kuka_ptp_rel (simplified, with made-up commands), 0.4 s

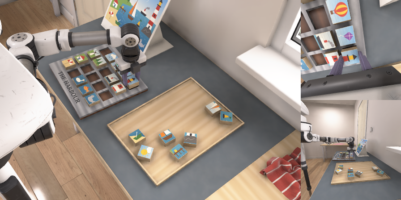R joints -70 82 90 110 97 93 -117, 694 117 48, 0 0 -100, 97 -23 0, 44. Torso joints 586. Base. Camera 100 -552 982, 47 44 -76, 71 -71 3

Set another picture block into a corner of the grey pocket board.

PTP_REL {A1 -0.07, A2 -0.66, A3 1.01, A4 -0.12, A5 0.97, A6 -0.73, A7 0.10}
GRIP(34.0)
